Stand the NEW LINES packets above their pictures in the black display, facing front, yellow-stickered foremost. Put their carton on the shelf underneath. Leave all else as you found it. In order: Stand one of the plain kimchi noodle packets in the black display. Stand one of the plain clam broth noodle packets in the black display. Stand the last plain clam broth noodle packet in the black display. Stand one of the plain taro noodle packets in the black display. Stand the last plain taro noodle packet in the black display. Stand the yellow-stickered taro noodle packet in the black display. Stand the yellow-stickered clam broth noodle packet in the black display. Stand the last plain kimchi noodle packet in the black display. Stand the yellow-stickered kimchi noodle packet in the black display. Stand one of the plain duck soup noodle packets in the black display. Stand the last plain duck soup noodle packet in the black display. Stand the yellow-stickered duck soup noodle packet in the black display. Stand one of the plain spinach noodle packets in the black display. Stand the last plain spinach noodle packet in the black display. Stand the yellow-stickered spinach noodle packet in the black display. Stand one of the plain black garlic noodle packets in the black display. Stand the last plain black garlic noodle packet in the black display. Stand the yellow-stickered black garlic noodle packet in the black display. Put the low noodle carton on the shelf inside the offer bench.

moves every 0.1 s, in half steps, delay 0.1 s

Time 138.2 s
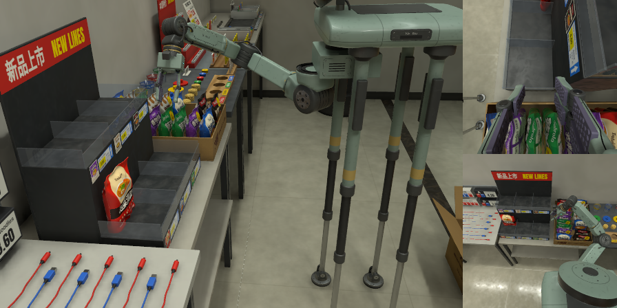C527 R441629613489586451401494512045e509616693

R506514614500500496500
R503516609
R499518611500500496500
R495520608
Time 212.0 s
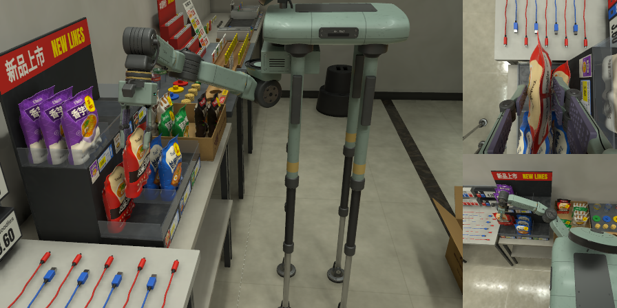C527 R437621500491594467401494512039e459599600

R500554502
R500528502
hold
hold
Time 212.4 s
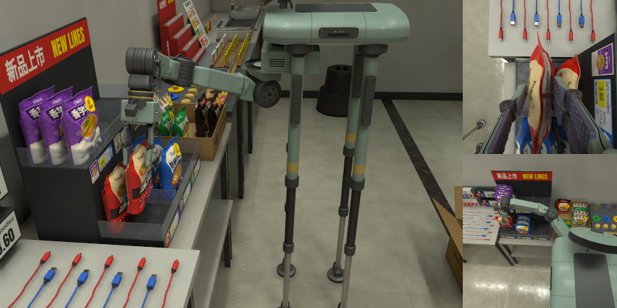C527 R437631500491594467401495512039e453605604

R500498500
R500502500
R496520500
R492540497
R488554497500498500500
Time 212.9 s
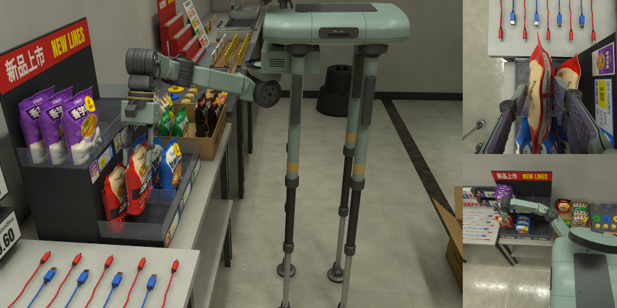C527 R436632500491594467401495512039e453606604

R488558497
R488550501500498500500
R488538501
R492522501
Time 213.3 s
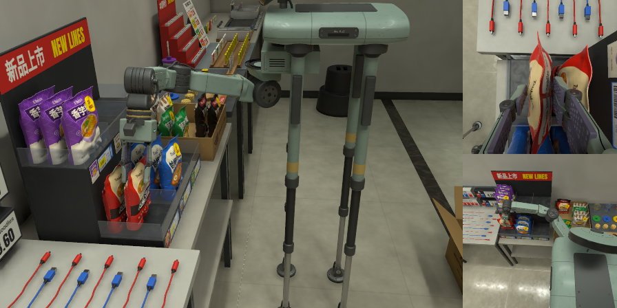C527 R434644499491594467401495511039e450612606

R498508500500500500510
R500500500500500500507
hold
hold
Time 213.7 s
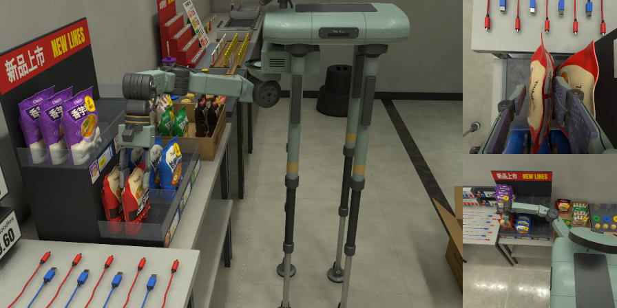C527 R433647499491594467401495511046e449613606

R502498502
R502480514
R504458531
R507434545
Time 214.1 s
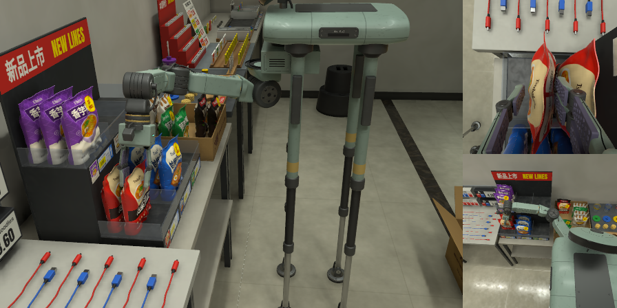C527 R433645501492594467401495511046e448612608

R507422555e493468541
R500416564
R492422568
R481424572
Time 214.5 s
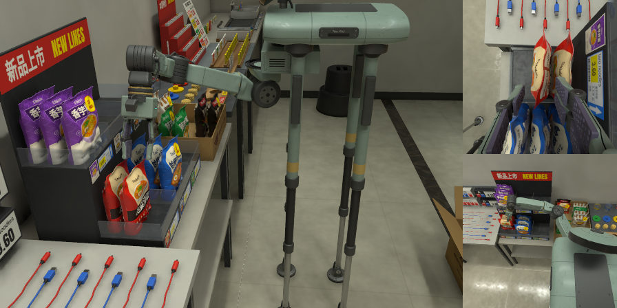C527 R434629512491594466401495511046e447605617

R470428579
R466436584
R463444586500500498500
R461454588
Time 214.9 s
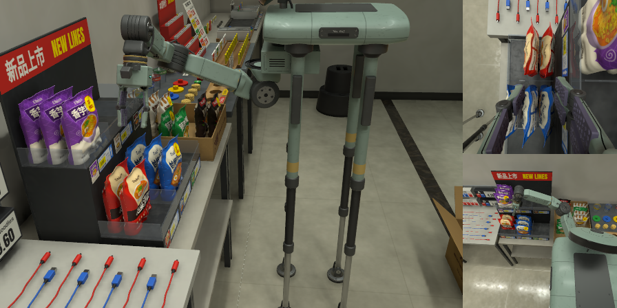C527 R429614529491594466401495511046e446599629

R461464592
R460478596
R458488600502500498500
R456494597e492516568
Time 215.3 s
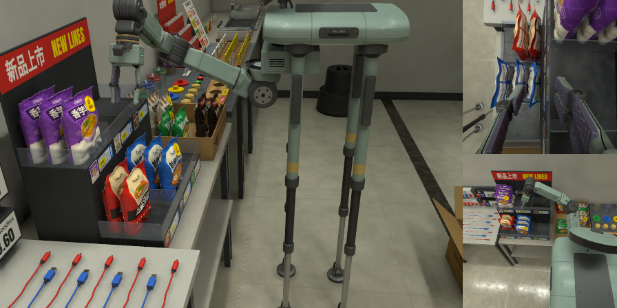C527 R421606550492594466401495511046e445597645

R458496600500502498500
R458498600500502498500
R458498598
R458498600502500498500
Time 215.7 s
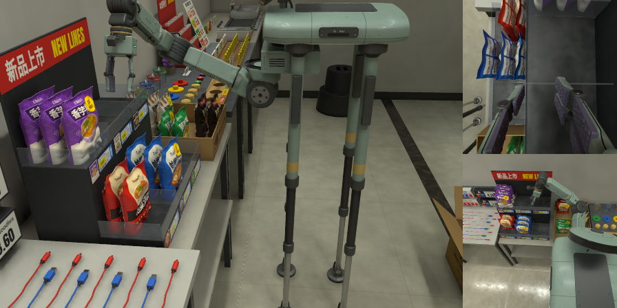C527 R412605571493594466401497512046e444600660

R458500600
R458500600500500498500
R458502600
R458504600e516504550
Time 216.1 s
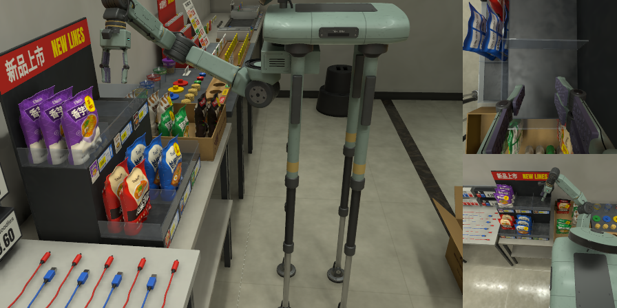C527 R403604593494594466401498512046e446603674

R458510598e520498551
R463530588500500498500e516512550
R464554580e517520556
R467572573e521524559
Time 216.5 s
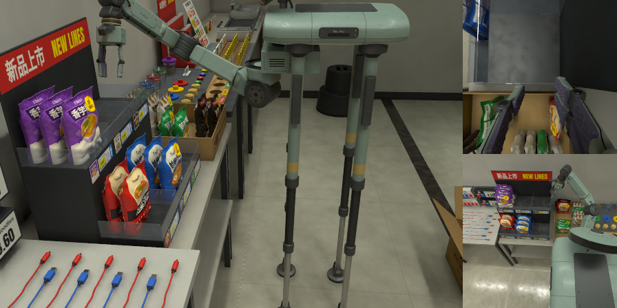C527 R394607615495594466401499512046e450605685

R471576571502502500500
R472580569
R472578567e519530545
R474574563500500498500e520522539
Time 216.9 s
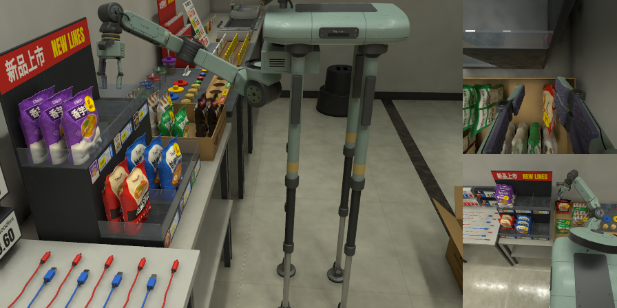C527 R387624630495594466401499512046e453612697

R477568560e514528532
R480556548
R486540533
R492518515
